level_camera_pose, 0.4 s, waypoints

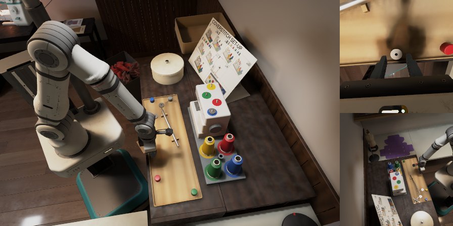R -125 847 429, 0 100 0, 16 0 -99, 42. Base. Camera 1762, -4 80 60, 100 5 0
R469712357500600500516500401042 B500500500

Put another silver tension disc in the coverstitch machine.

R469719357
